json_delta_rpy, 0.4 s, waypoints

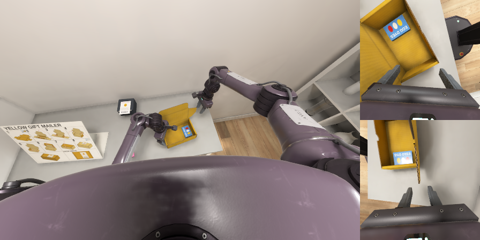R 556 -173 145, -8 19 -98, 96 29 -2, 40. L 396 67 109, 0 -14 -99, -95 31 -4, 104. Base. Camera 121 -5 841, 46 -3 -89, -7 -100 0

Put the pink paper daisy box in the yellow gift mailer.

{"right": {"position": {"x": -0.3, "y": -0.3, "z": 0.1}}, "left": {"position": {"x": -29.6, "y": 99.9, "z": -2.3}, "rotation": {"roll": 3.2, "pitch": -0.7, "yaw": -24.7}}, "base": {"forward": -0.2, "left": 0.0, "turn_left": 0.0}}
